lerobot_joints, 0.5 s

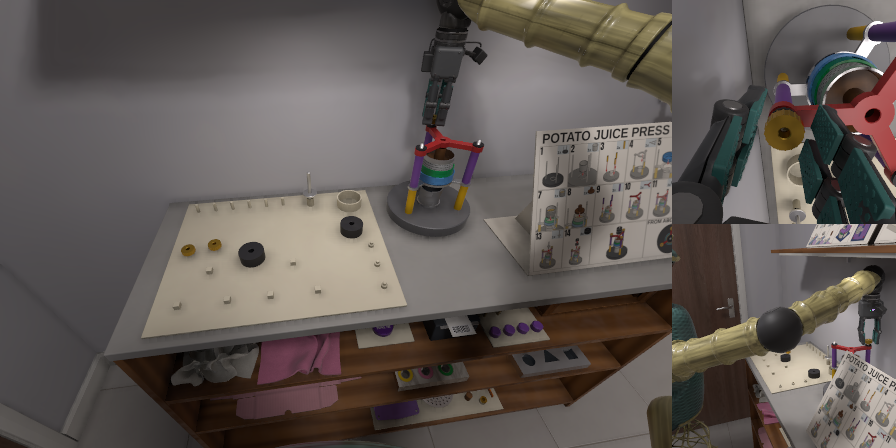R joints 116 40 77 78 -71 -98 -38, 852 -277 239, -1 1 -100, -97 26 1, 39. Torso joints 509. Base. Head -3 41. Camera 134 -5 525, 75 -4 -66, -5 -100 0
{"j1.pos": 115.8, "j2.pos": 40.3, "j3.pos": 77.0, "j4.pos": 77.6, "j5.pos": -71.3, "j6.pos": -98.3, "j7.pos": -38.5, "grip.pos": 35, "t1.pos": 509.1, "forward.pos": 0.0, "left.pos": 0.0, "turn_left.pos": 0.0, "pan.pos": -2.8, "tilt.pos": 41.2}

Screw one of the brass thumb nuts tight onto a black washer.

{"j1.pos": 114.2, "j2.pos": 40.4, "j3.pos": 79.4, "j4.pos": 77.3, "j5.pos": -72.6, "j6.pos": -99.6, "j7.pos": -68.8, "grip.pos": 35, "t1.pos": 509.4, "forward.pos": 0.1, "left.pos": 0.0, "turn_left.pos": 0.0, "pan.pos": -2.8, "tilt.pos": 41.1}
